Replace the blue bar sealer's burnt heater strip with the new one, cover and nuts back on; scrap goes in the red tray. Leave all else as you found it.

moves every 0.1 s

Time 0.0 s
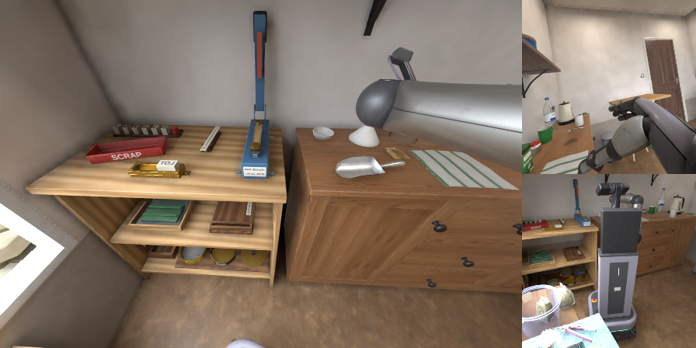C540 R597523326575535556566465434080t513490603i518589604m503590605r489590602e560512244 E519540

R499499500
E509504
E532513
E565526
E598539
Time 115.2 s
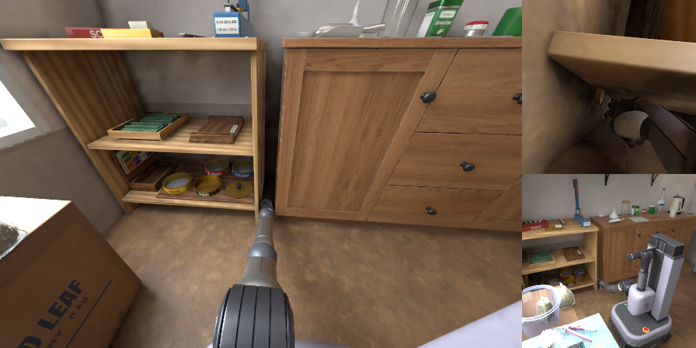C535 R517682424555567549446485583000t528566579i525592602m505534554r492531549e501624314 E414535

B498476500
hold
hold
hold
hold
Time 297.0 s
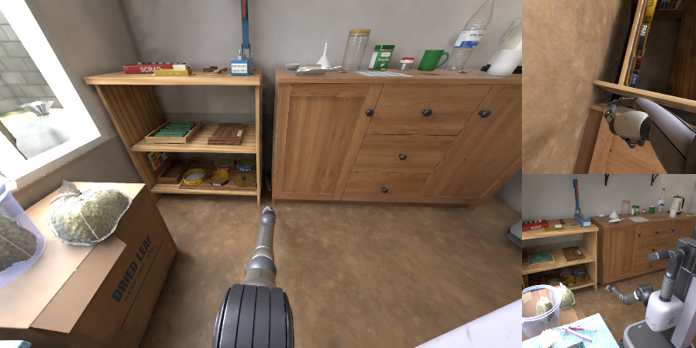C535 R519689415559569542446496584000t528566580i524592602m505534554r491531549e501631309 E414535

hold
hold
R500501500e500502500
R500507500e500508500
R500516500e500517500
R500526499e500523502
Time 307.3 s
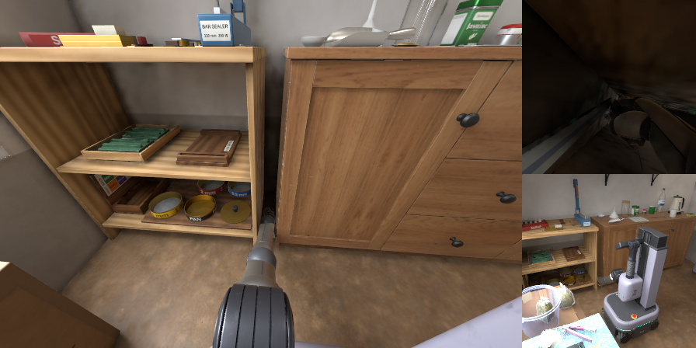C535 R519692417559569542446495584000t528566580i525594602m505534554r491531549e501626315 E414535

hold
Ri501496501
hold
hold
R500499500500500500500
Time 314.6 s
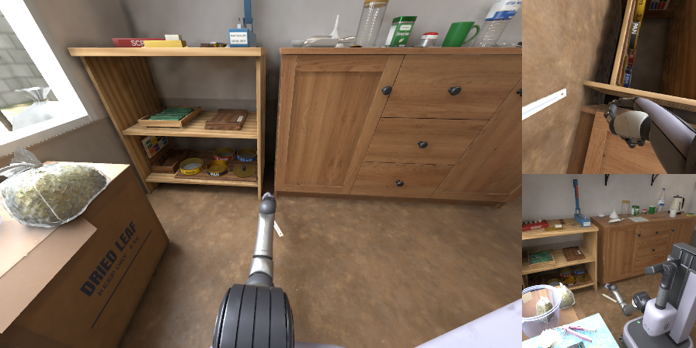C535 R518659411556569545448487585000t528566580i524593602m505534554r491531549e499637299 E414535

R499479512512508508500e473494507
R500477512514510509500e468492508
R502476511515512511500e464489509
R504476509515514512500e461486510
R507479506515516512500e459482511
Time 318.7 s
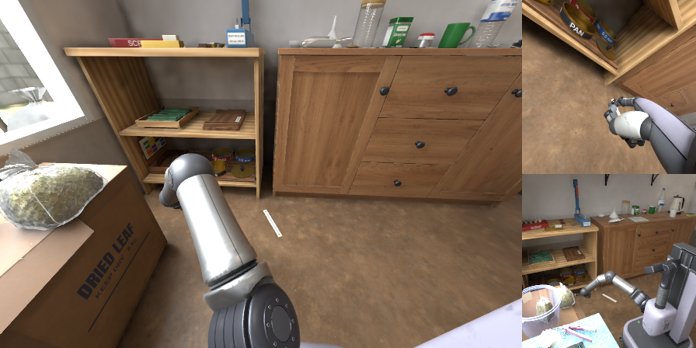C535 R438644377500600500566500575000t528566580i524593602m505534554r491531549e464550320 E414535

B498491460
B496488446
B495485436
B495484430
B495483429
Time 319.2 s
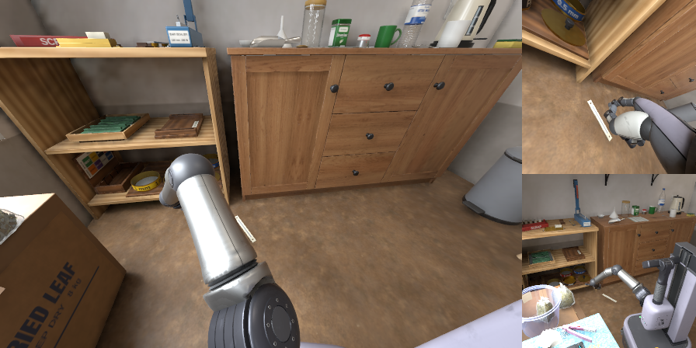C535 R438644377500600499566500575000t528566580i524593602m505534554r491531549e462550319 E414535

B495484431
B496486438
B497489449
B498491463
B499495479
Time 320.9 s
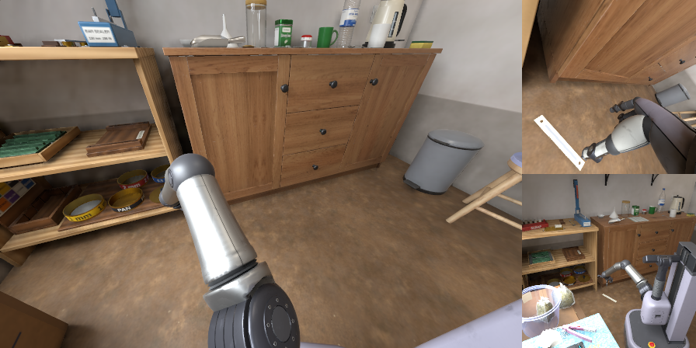C535 R438644377500600499566500575050t515500606i514589604m505535561r492533554e465550321 E414535

Rt497488497i498500500m500501502
Rt498493498r500501501
Rt499495499
hold
hold
R501506500t500508500i500493502
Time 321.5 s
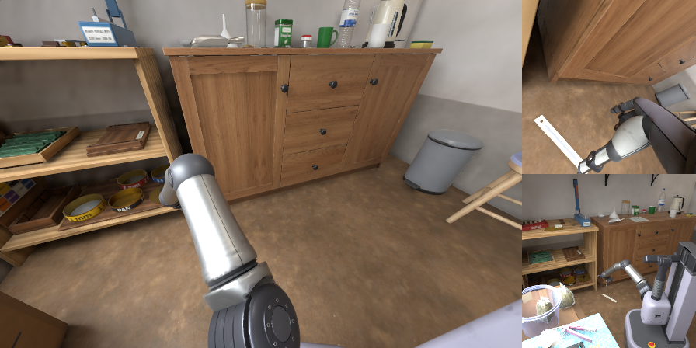C535 R438644377500600499566500575060t513490603i513589604m505536562r492534555e465550321 E414535

R502516500t500512497i500489497
R503532500500501500500t500512494i500489496
R504545500t500513487i500488487
R505556500501501500500t500511489i500490488
R506562501501501500500t500511492i500490491e488550504
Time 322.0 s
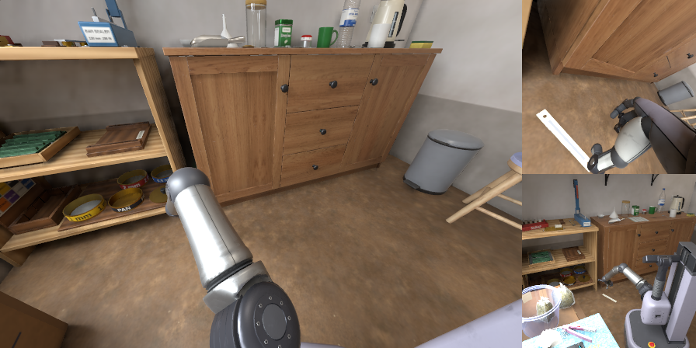C535 R439659378500600500567500575030t513510592i513569593m505536562r492534555e461559322 E414535

R506563501t500508497i500494498e489554502
R506561501t500503499i500496499m500500499
R504556500500501501500t500502500i500497500m500501500
R502549499t500500499
R501538499t500502499i500497499m500500499r500500499
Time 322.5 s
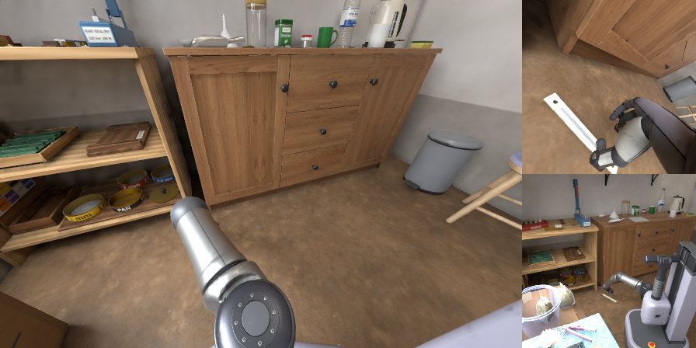C535 R440683378500600500568500574022t513515590i513563591m505537562r492534555e457581321 E414535

R501527500t501500500i500499500m501500500r500499500
R500515500t500501500i500497499r500500499
Rt500501501i500499501m500500501r500500501
Rt500501500i500498500
Rt500504499i500496499m500500498r500500499
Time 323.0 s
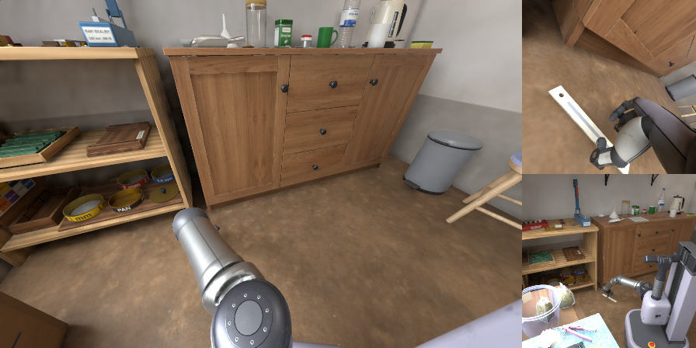C535 R440688378500600500568500574019t513517591i514561591m505537562r492534556e456589320 E414535

Rt501501500i500501500m500500501r500500501
Ri500501500m500500501r499500500
R501501500m500500501r500500501
R501504500501500499500t500499500
R500510500
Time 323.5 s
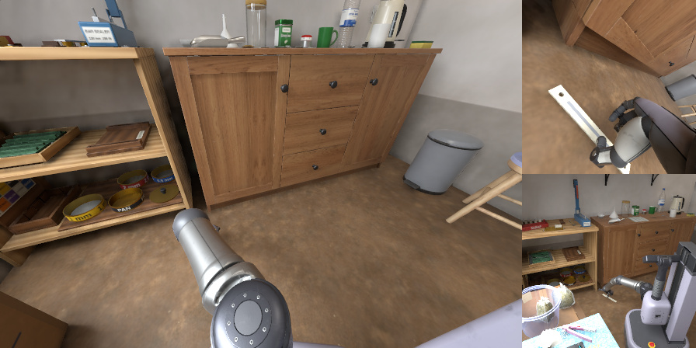C535 R441689378500600500568500574018t514518590i514561591m505537563r492534556e456590319 E414535

R499515499502500499500
R500517500502500499500
R500516499
R500512500
R500508500
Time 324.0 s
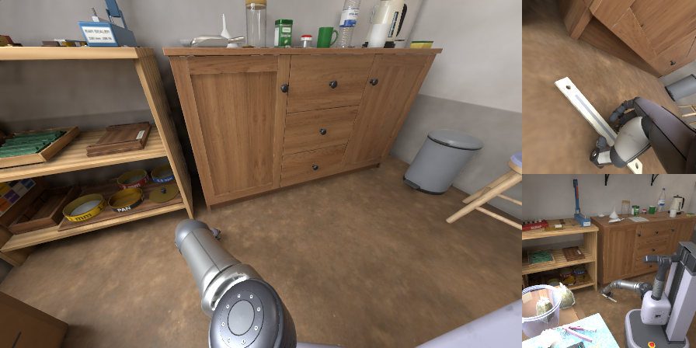C535 R440696378501600502568498574019t514517590i514561591m505537562r492534556e457599316 E414535

R500504500
hold
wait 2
Rt501508501i501496501
Rt501510501
Rt500504500i500495500
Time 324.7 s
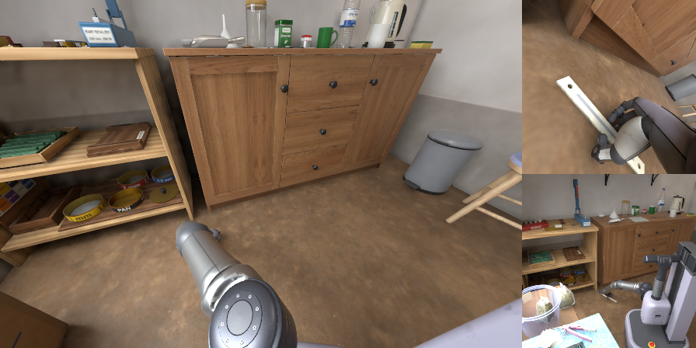C535 R440696378501600502568498574011t514523591i515558592m505537562r492534556e457600316 E414535

Rt500501500i500495500
Ri500495500
Rt500501500
Ri500501500
R500501499t500501499i500498499r500500499
Rt500502498i501496498m500500498r500500498
Rt500502499m500500497r500500497
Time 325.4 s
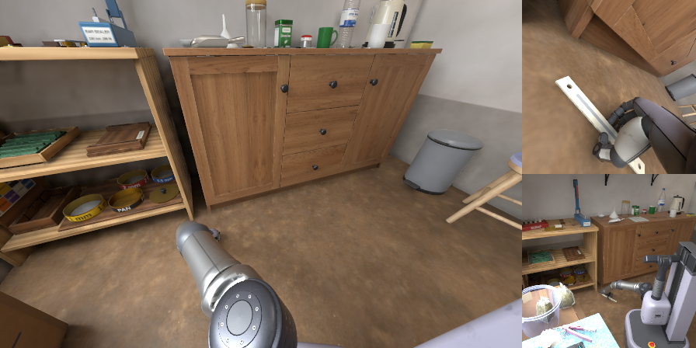C535 R440696378501600502568498574009t514524590i515554591m505537561r492534554e457601316 E414535

Rt500503499
Ri500495499m500500497r500500498
Rt500504499m500500497r500500498
Ri501494498r500500498
hold
Rm500500497r500500498
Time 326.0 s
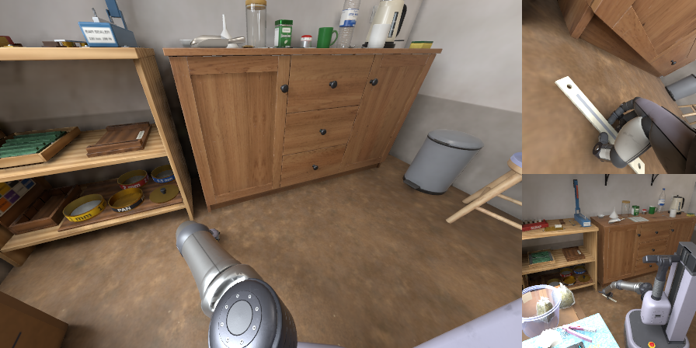C535 R440696378501600502568498574009t514524590i515554591m505537557r492534551e457601316 E414535

hold
R500498499
R500496499m500500498r500501498
R500492500
R500489500
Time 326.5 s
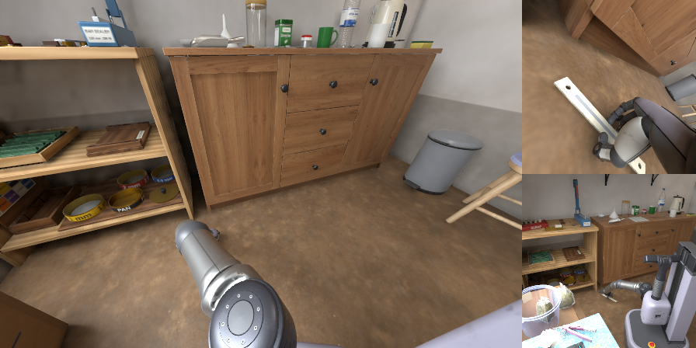C535 R440695378501600502568498574009t514524590i515554591m505537553r492535548e457599316 E414535

R501487500
R501487500t501505498m500501499r500501499
R501486500
R500486500
R500486500
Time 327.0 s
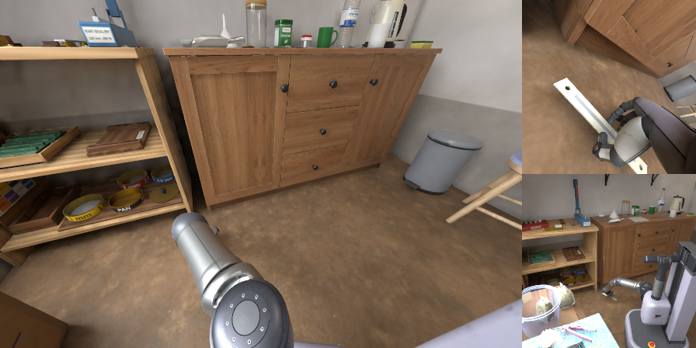C535 R440690378501600502568498574010t515523591i515554591m505538552r492536547e456592318 E414535

R500487500
R500489500
R500491500
R500494500
hold
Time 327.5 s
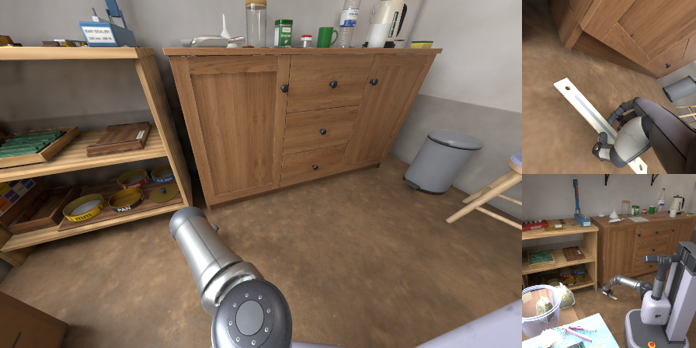C535 R440687378501600502568498574010t515523591i515554591m505538552r492536547e455588319 E414535

hold
hold
R500497500e503499503
R500494500
R500490500
R500486499
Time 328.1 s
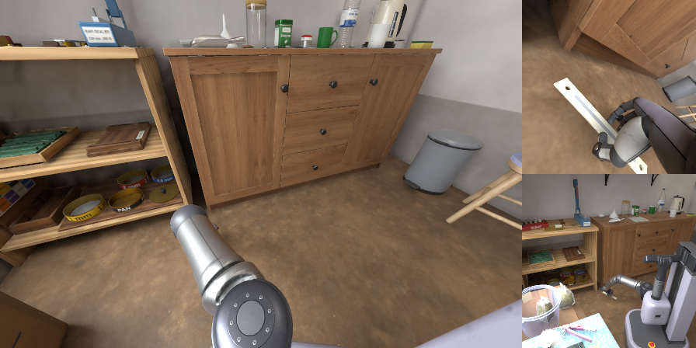C535 R440686378501600502568498574010t515523591i515554591m505538552r492536547e456586320 E414535

R498480498
R495474497
R492467495500501499500
R489462493500502499500
R485456491500503500500
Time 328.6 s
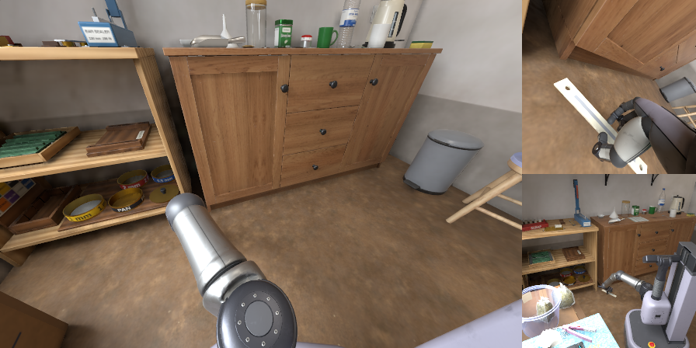C535 R438675376502600502568497573010t515523591i515554591m505538552r492536547e455576320 E414535

R482452489500503500500e502463498
R480449487500503500500e503464498
R479449486500503500500
R478448486500503500500
R478448486500503500500
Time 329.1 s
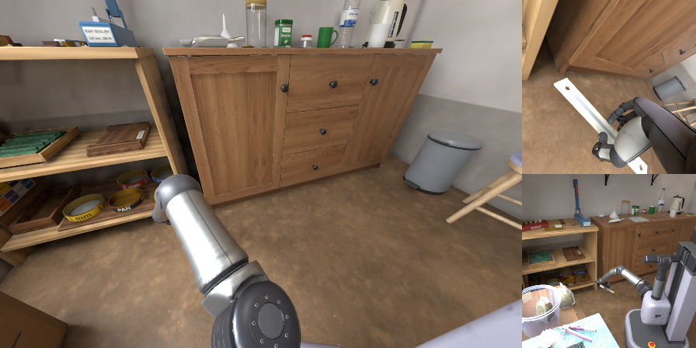C535 R430656371501600502571498570010t515523591i515554591m505538552r492536547e456561319 E414535

R478448486500503499500
R478448486500504500500
R478448486e501477491
R478447486500503500500e501479491
R478447486500503500500e500481490
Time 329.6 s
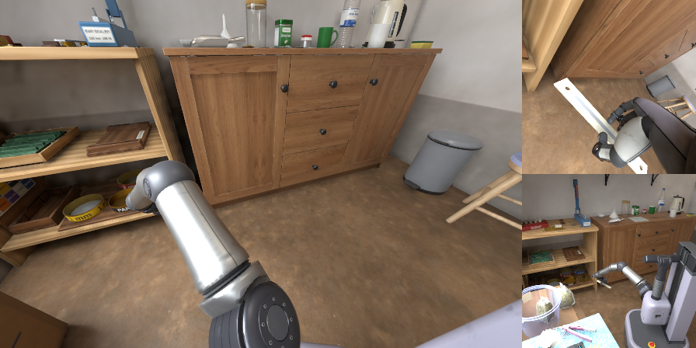C535 R421635366502600502574498567010t515523591i515554591m505538552r492536547e456550314 E414535

R478447486500504500500e498483488
R478448486500504500500e496486487
R478448486e495488487
R479449487500503500500e494490487
R481451488e494492488
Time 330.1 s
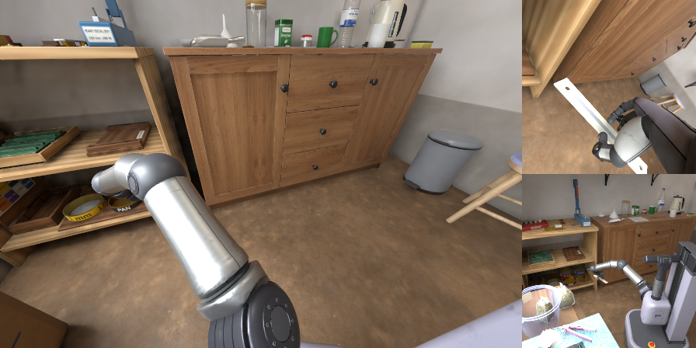C535 R412613361502600502577498563010t515523591i515554591m505538552r492536547e455544309 E414535

R485455490500502500500
R488459492500502500500
R492465494
R495472496
R497479498
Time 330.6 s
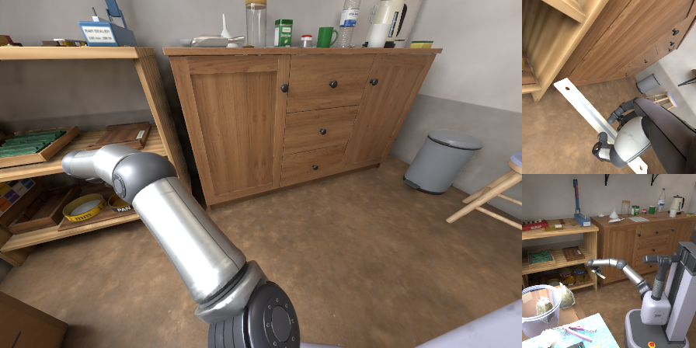C535 R407598358502600502579498561010t515523591i515554591m505538552r492536547e453541305 E414535

R499486499
hold
hold
hold
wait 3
R501498499
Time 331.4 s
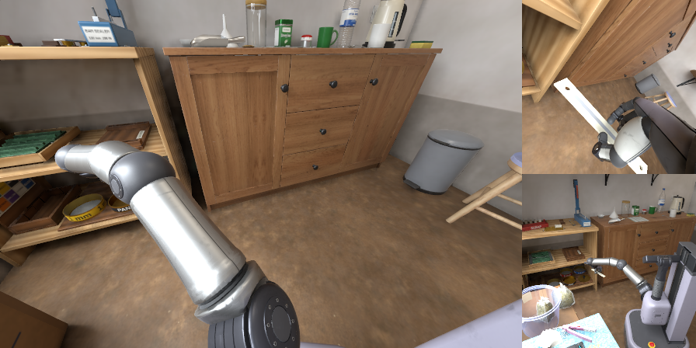C535 R407595357502600502579498561010t515523591i515554591m505538552r492536547e453541305 E414535

hold
hold
R500499499
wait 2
R500498499
R501495499e500496501
R501489500e501491501
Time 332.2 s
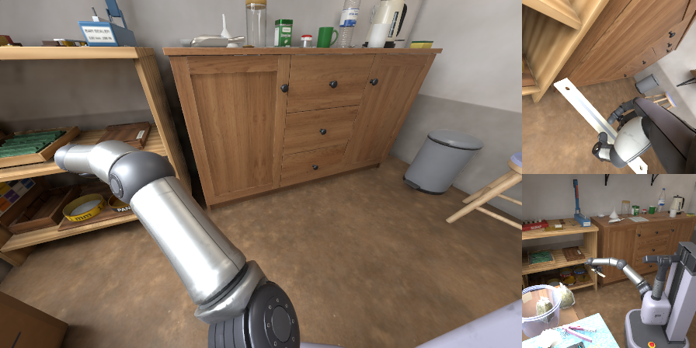C535 R407594357502600502579497561010t515523591i515554591m505538552r492536547e453540305 E414535

R501483500t499506497i500495499e500484502
R500478500e500479501
R500472499e500475501
R500468499e500473500
R501467500e500472499
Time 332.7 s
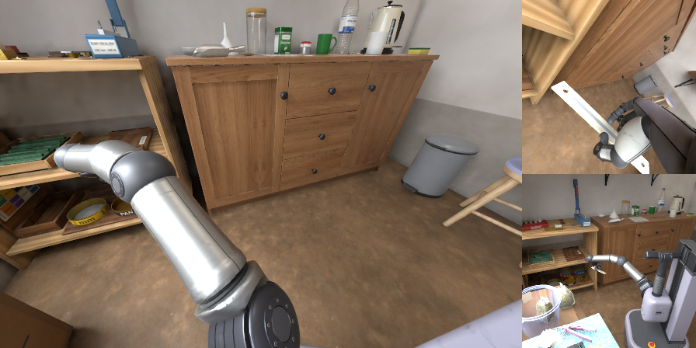C535 R407594357502600502579498561009t514524590i514554592m505538552r492536547e454540305 E414535

R500469500e500473499
R500471500e500473500
R500471499e500473500
R501472499e500473500
R501473499e500474500
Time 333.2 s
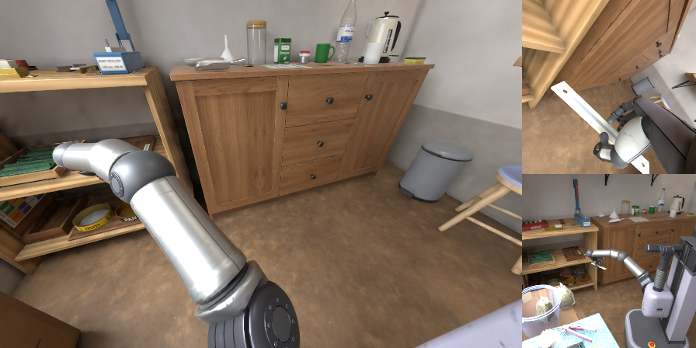C535 R407593357502600502579498561009t514524590i514554592m505538552r492536547e454540305 E414535

R500474500e500475500
R500473500e499475501
R500473500t501504498i501494497e499474501
R501471499e500473500
R501473499e500474500
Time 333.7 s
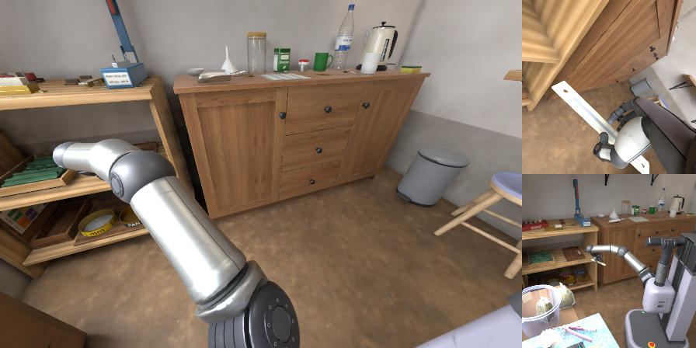C535 R407593357502600502579498561009t514524590i514554592m505538552r492536547e453540305 E414535

R500474499e500475500
R500473499e499475501
R500473500e499475501
R501472500e500474500
R501474500e500475500
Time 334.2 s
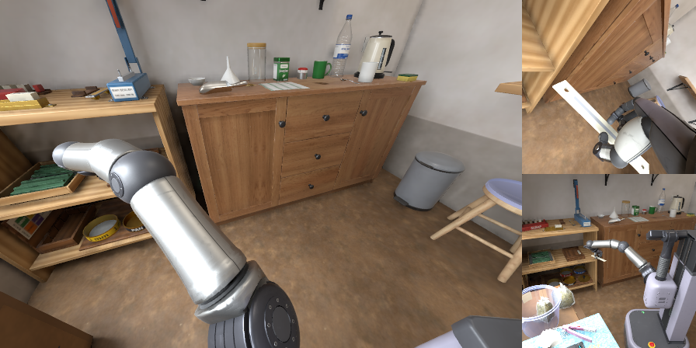C535 R407593357502600502579498561009t514524590i514554592m505538552r492536547e453540305 E414535

R500474499e500475500
R500474499e500475501
R500473499e500474501
R501472499e500473500
R501473499e500474500
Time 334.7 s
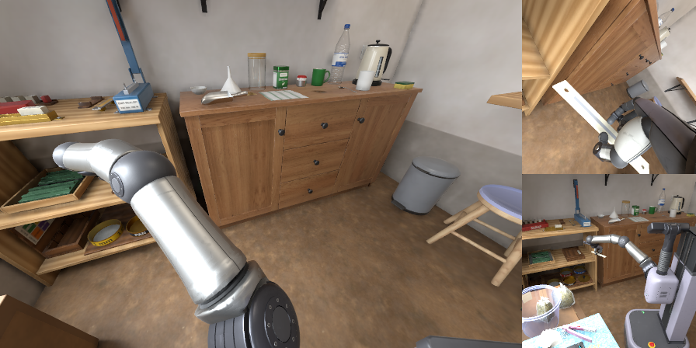C535 R407593357502600502579498561009t514524590i514554592m505538552r492536547e454540305 E414535

R500473499e500475500
R500475499e499476501
R500479500e499476501
R501484500e499480501
R501490500e500488501
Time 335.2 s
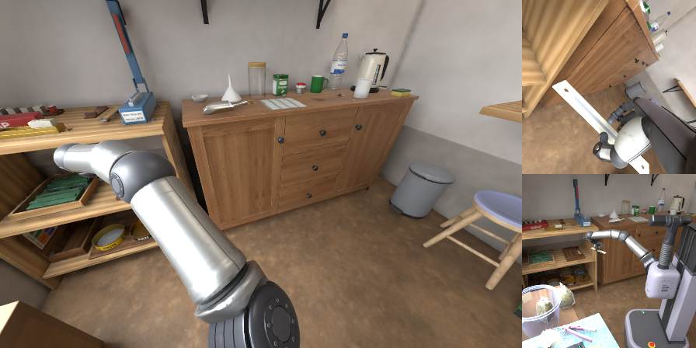C535 R407594357502600502579498561009t514524590i514554592m505538552r492536547e453540305 E414535

Re500495501
hold
hold
hold
R500496499
R500493499e500495500
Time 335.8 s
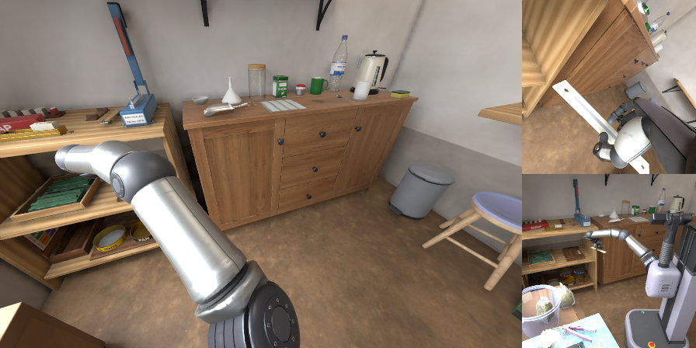C535 R407594357502600502579498561009t514524590i514554592m505538552r492536547e453540305 E414535

R500488499e500489500
R501482499e500482500
R501476499e500478500
R501470499e500475500
R501467499e500473499
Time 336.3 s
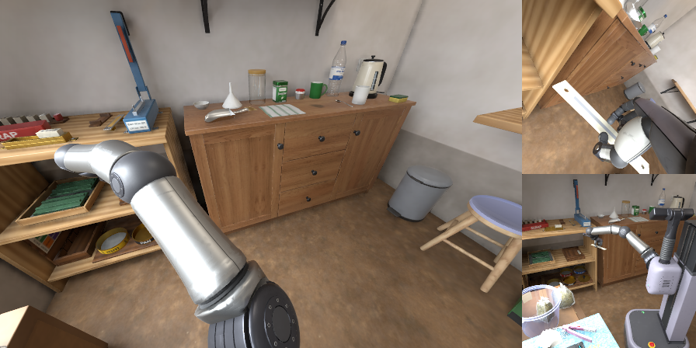C535 R407594357502600502579498561009t514524590i514554592m505538552r492536547e454541305 E414535

R500468499e500473500
R500469499e500473500
R500472499e500474500
R501474499e500475500
R501475499e500476500
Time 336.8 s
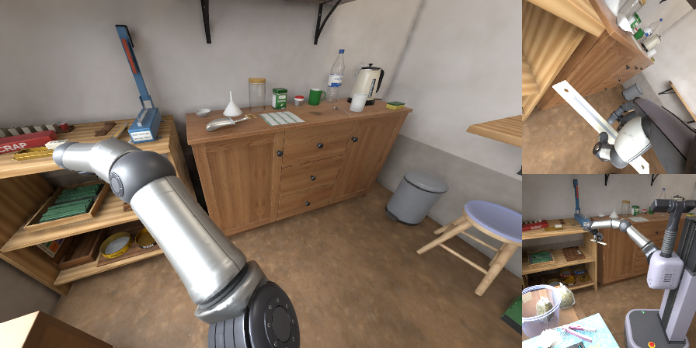C535 R407593357502600502579498561009t514524590i514554592m505538552r492536547e454541305 E414535

R501474499e500476500
R500474499e499476500
R500474499e499475501
R500472499e499474501
R501472500e500474501
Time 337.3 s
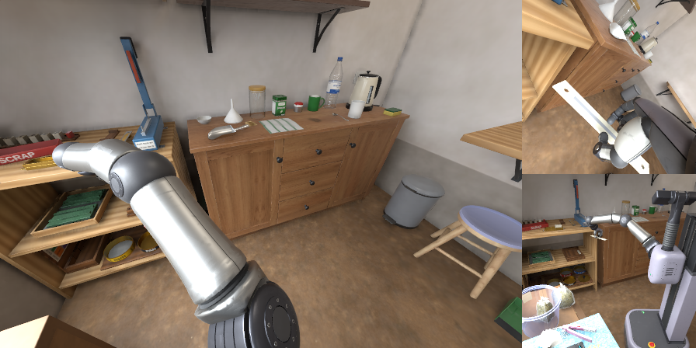C535 R407593357502600502579497561009t514524590i514554592m505538552r492536547e454541305 E414535

R501472500e500474500
R501473500e500475500
R500474499e500475500
R500473499e500475500
R500473499e500474501
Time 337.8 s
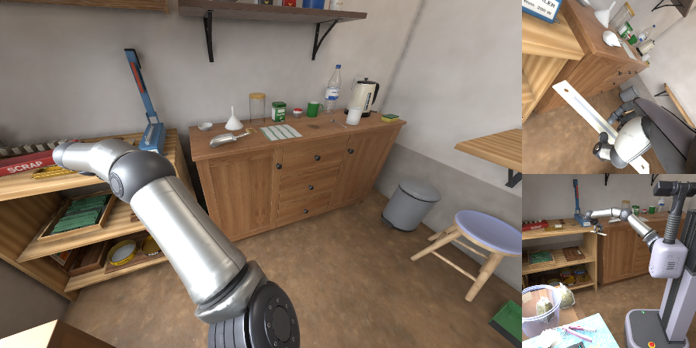C535 R407593357502600502579498561009t514524590i514554592m505538552r492536547e454541305 E414535

R501471499e500473500
R501473499e500474500
R501474499e500475500
R501475499e500475501
R501473499e500474501
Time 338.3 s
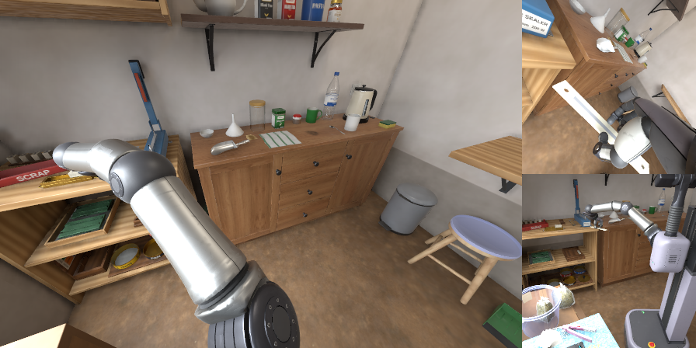C535 R407593357502600502579497561009t514524590i514554592m505538552r492536547e454541305 E414535

R501473499e500474501
R500472499e499474500
R500474499e499474500
R500477499t501504499i501493496e499475501
R501483499e500480501
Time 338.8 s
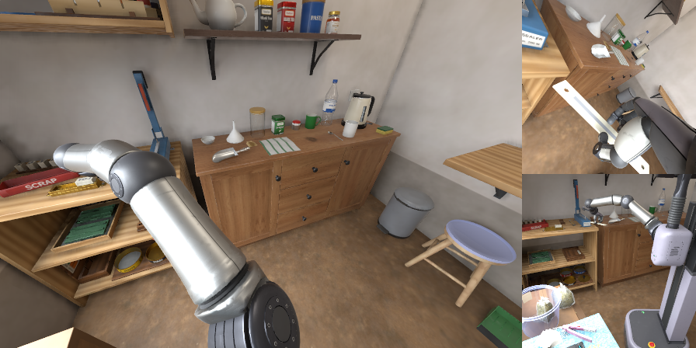C535 R407594357502600502579498561010t515523591i515554592m505538552r492536547e453541305 E414535

R501490499e500488501
R501495499
hold
hold
R500497495t500506497i501495498
R499497489500499500500
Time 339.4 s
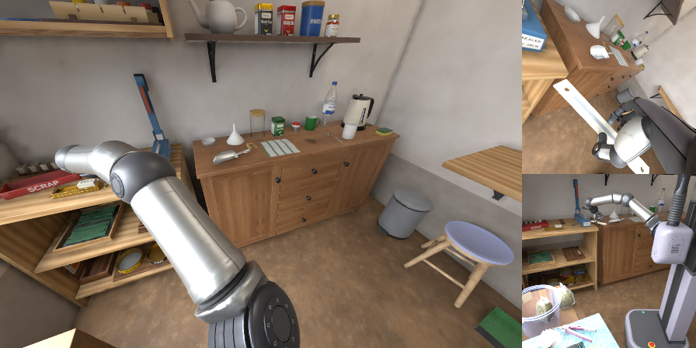C535 R407595357502600502579498561010t515523591i515553591m505538552r492536547e453540305 E414535

R498497481500497500500
R497497473500496500500
R495496463500494500500
R494495454500493500500
R492495447500492500500e506479482
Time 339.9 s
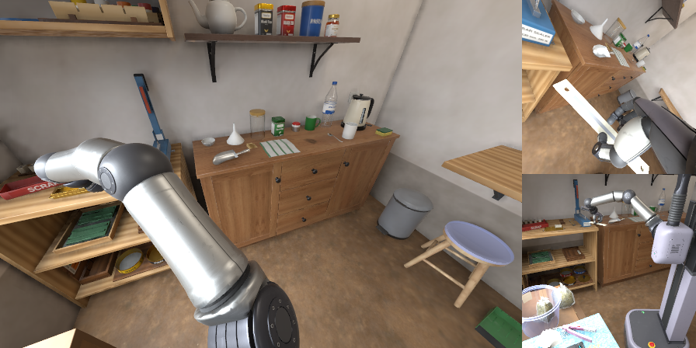C535 R405594346502600502575497566010t515523591i515553591m505538552r492536547e455534300 E414535

R492495444500492500500e505481481
R491495442500491500500e504483480
R491495442500491500500e502484478
R492495441500491500500e501486477
R492495441500491500500e500488476
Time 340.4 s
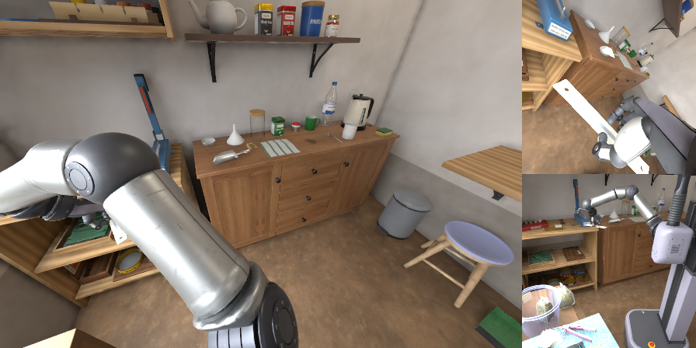C535 R401593323502600503566497575010t515523591i515553591m505538552r492536547e456527292 E414535

R492495441500491500500e498490475
R491495441500491500500e497492475
R491495441499491500500
R492496441499491500500
R492495442499491500500
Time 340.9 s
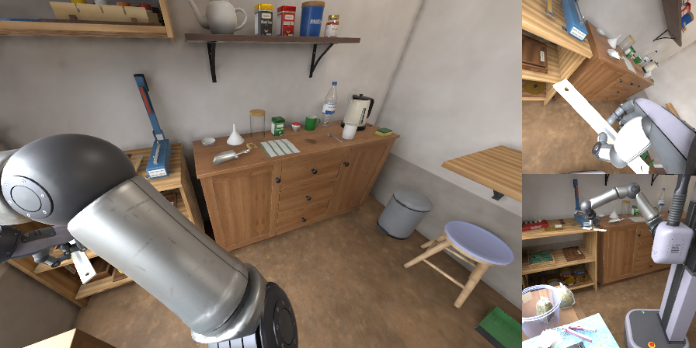C535 R397591299501600502556497583010t515523591i515553591m505538552r492536547e455523281 E414535

R492495442500491500500e494498473
R492496443500491500500e494500473
R492496446500492500500e493502474
R493496452500493500500e494502476
R494497460500494500500e495503480
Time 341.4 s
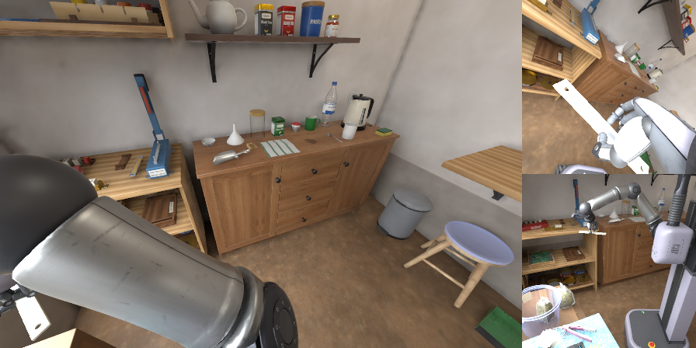C535 R394590277501600503546497589010t515523591i515553591m505538552r492536547e453523270 E414535

R496498470500495500500
R497498479
R499498487499498500500
hold
hold
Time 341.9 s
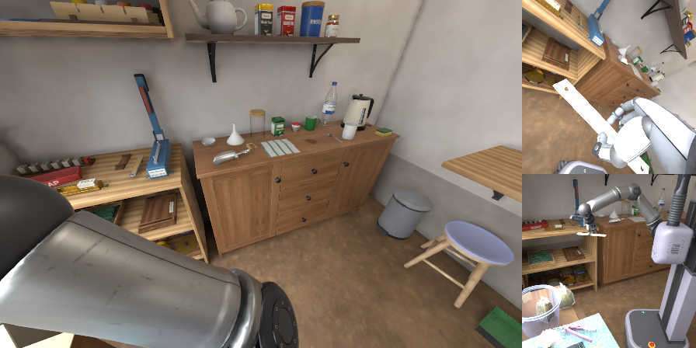C535 R393589269501600502542497591010t515523591i515553591m505538552r492536547e452524266 E414535

hold
hold
E507501
E526503
E555507
Ri501496499 E588512
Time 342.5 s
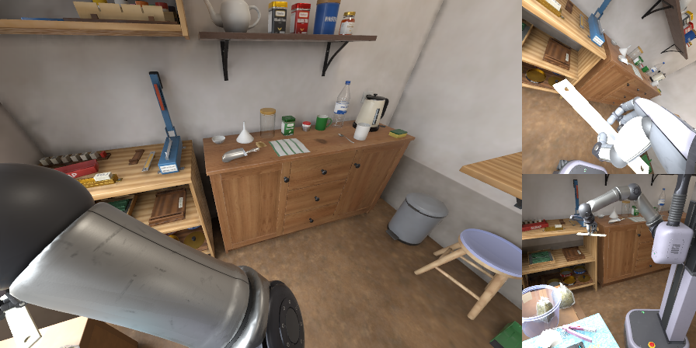C536 R397589278501600502549498587010t515523591i515553591m505538552r492536547e456524270 E419536

E617516
E640518
Rt500507497i500494498 E654520
E657520
E650520
